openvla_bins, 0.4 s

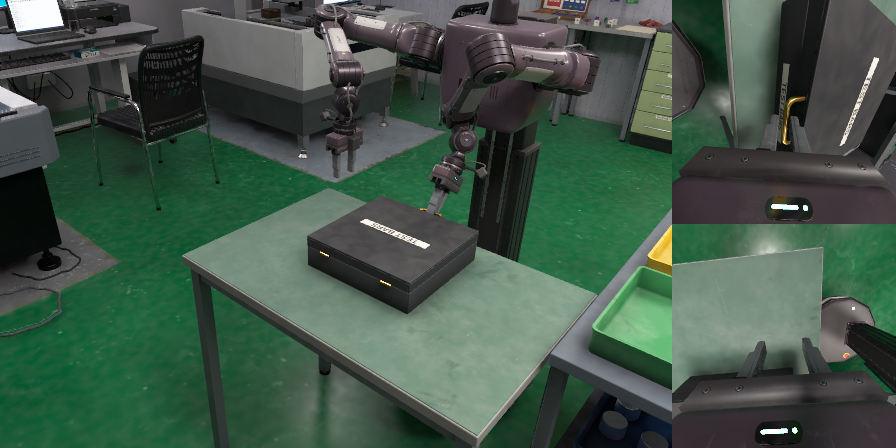R 23 -157 1668, -1 88 48, 67 -35 65, 52. L 265 -34 1554, -39 92 4, -53 -19 -83, 16. Base. Camera 797, 1 -88 -48

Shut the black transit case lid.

128 128 128 128 128 128 120 129 127 128 128 128 128 36 128 128 128
